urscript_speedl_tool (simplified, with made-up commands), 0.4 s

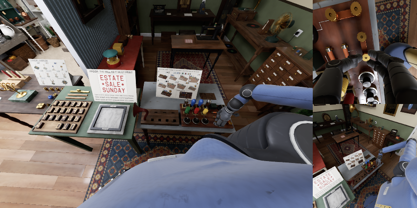R 509 807 390, 0 100 0, -30 -1 -95, 12, tips 0 -18 177, 15 17 178, -15 16 178. Base. Head -20 54. Camera 878, 0 82 58, 100 1 0

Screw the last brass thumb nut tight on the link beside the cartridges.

speedl(in_tool([0.006, 0.000, 0.000, 0.01, -0.02, 1.85]), a=5)
rq_move(255)
set_thumb([0.000, 0.000, 0.000])
set_index([0.000, 0.000, 0.000])
set_middle([0.000, 0.000, 0.000])
set_base([0.000, 0.000, 0.000])
set_head([0.00, 0.00])
